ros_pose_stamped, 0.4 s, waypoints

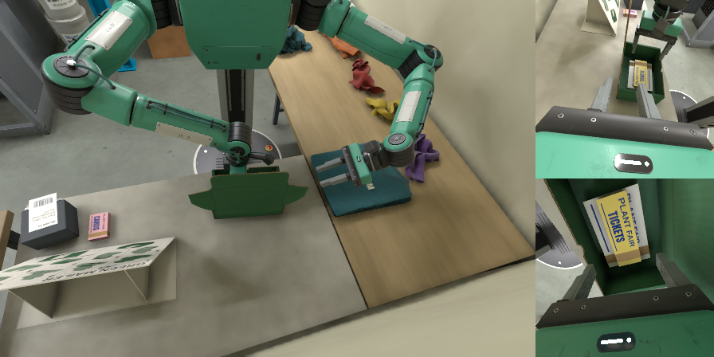R 516 -23 119, 0 0 -100, 100 -9 0, 95. L 600 214 247, 0 -86 -50, -100 0 -1, 38. Base. Camera 957 -41 863, -50 13 -85, 13 99 8
right_pose: {position: {x: 0.5163, y: -0.0228, z: 0.1190}, orientation: {x: 0.738, y: 0.675, z: -0.002, w: 0.002}}
right_gripper: {position: 0.0949}
left_pose: {position: {x: 0.6000, y: 0.2139, z: 0.2469}, orientation: {x: 0.611, y: -0.614, z: 0.355, w: 0.350}}
left_gripper: {position: 0.0384}
base: {forward: 0.0000, left: 0.0000, turn_left: 0.000}

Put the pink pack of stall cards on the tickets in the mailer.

right_pose: {position: {x: 0.5107, y: -0.1431, z: 0.1190}, orientation: {x: 0.842, y: 0.539, z: -0.004, w: 0.002}}
right_gripper: {position: 0.0816}
left_pose: {position: {x: 0.6000, y: 0.2123, z: 0.2462}, orientation: {x: 0.612, y: -0.615, z: 0.354, w: 0.349}}
base: {forward: 0.0004, left: 0.0000, turn_left: 0.000}
